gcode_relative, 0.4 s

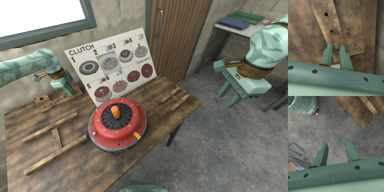R 407 -288 195, 0 -1 -100, 100 8 0, 40. L 588 410 34, 1 0 -100, 98 20 1, 18. Base. Head 0 50. Camera 157 0 514, 64 0 -77, 0 -100 0

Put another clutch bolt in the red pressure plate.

T2 G91 G1 X-1.1 Y-0.3 Z10.8 A0.0 B0.0 C0.0 S0.0
